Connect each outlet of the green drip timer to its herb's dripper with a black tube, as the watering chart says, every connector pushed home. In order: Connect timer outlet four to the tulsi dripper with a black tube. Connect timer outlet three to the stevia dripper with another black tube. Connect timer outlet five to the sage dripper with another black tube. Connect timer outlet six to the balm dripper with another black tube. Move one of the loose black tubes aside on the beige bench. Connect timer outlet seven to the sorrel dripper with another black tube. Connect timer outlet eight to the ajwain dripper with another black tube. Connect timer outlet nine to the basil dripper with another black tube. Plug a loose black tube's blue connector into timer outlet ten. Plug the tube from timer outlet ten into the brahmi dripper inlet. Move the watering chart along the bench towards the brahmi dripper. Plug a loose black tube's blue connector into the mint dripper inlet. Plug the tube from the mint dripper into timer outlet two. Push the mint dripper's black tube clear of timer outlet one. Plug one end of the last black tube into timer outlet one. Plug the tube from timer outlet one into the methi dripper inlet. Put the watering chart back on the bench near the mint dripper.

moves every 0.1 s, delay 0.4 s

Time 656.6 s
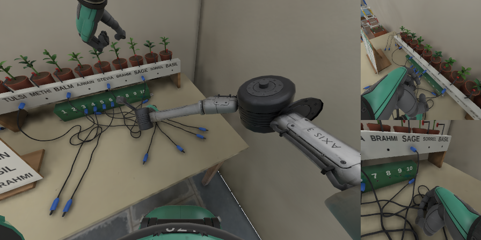C550 R455617351454586521541500591000t518538606i520551608m506544564r490541557l478541552e543543299 L447533358522582553596473501015t517474606i517432608m507456574r490460566l479460559e399506279 E500543

R525491508498506501500r500501499 L486502483500501499500
R525491508498506501500 L487501482500502499500
R525492509498505501500 L487501482
R524491509498505501500 L487501483500501500500
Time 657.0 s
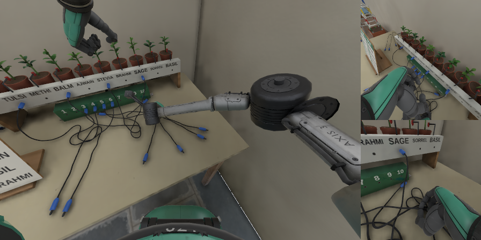C550 R464614354454586521546503589000t518538606i520551608m506545563r490542556l478541551e550543300 L442534352525580554596472498015t517474606i517432608m507456574r490460566l479460559e393507274 E500543

R524490509498505501500 L488502483500501500500
R525489509498506501500 L488502484500501500500
R525489509498506502500 L488502484500502500500
R525488510499506502500 L489501485
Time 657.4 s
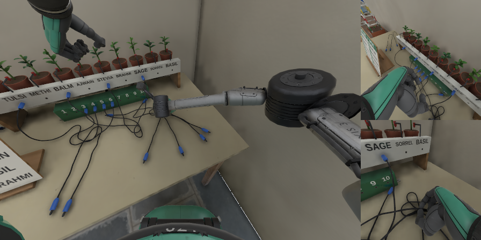C550 R474610358454586523553506584000t518538606i520551608m506545563r490543556l478541551e558540301 L437534344527580554596471496015t517474606i517432608m507456574r490460566l479460559e386510267 E500543

R525488510499506501500 L489501486499501500500
R525487510499507501500 L489502486499501500500
R526486511499508502500 L489502486500502500500
R525485511499508502500 L490501487500502500500
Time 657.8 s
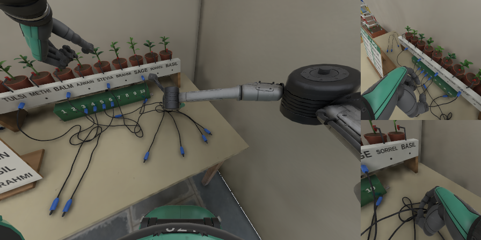C550 R485606362455586524560509579000t518538606i520551608m506545563r490543556l478541551e566538300 L432535338528579554595471494015t517474606i517432608m507456574r490460566l478460559e381513260 E500543

R524484510499508502500 L490501487
R523484510499507502500 L491501488499501500500
R520481509499507502500 L491501488
R517479508499506501500 L492500489500501500500
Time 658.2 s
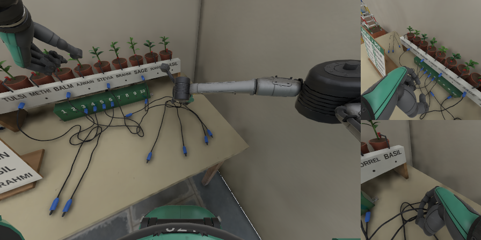C550 R495600367455585528568512572000t518538606i520551608m506545563r490543556l478541551e573535299 L427536332529579553595471492015t517474606i517432608m507456574r490460566l479460559e377516253 E500543

R515477506500506501500 L493499490500501499500
R512475505500505501500 L494499491
R510473505500504501500 L494499491499501498500
R508472504500503501500 L495498491
